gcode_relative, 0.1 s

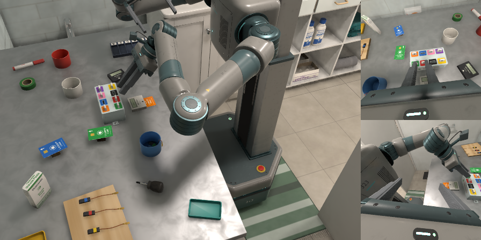R 394 -43 256, -29 80 -52, 93 11 -36, 128. L 597 139 118, 65 1 -76, 1 -100 0, 27. Camera 726 1149 993, -23 -65 -72, -94 33 0

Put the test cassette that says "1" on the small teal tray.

T2 G91 G1 X-1.7 Y-3.7 Z-0.7
